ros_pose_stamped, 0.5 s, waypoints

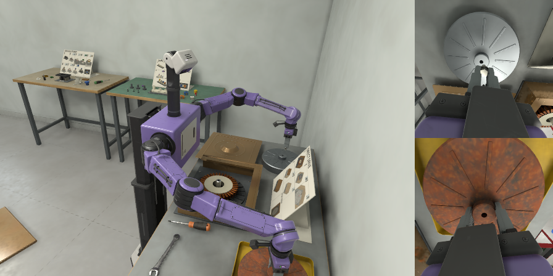R 635 -421 70, 0 1 -100, 32 -95 -1, 48. L 603 439 141, 0 1 -100, -5 -100 -1, 16. Base. Camera 580 -1083 941, -27 84 -47, 94 33 3
right_pose: {position: {x: 0.6353, y: -0.4209, z: 0.0702}, orientation: {x: -0.987, y: -0.161, z: 0.001, w: 0.003}}
right_gripper: {position: 0.0482}
left_pose: {position: {x: 0.6027, y: 0.4393, z: 0.1410}, orientation: {x: -1.000, y: 0.027, z: -0.002, w: 0.003}}
left_gripper: {position: 0.0158}
base: {forward: 0.0000, left: 0.0000, turn_left: 0.000}

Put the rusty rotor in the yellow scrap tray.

right_pose: {position: {x: 0.6329, y: -0.4189, z: 0.0599}, orientation: {x: -0.987, y: -0.162, z: 0.001, w: 0.002}}
right_gripper: {position: 0.0380}
left_pose: {position: {x: 0.6000, y: 0.4411, z: 0.1420}, orientation: {x: -1.000, y: 0.027, z: -0.003, w: 0.002}}
left_gripper: {position: 0.0000}
base: {forward: 0.0000, left: 0.0000, turn_left: 0.001}
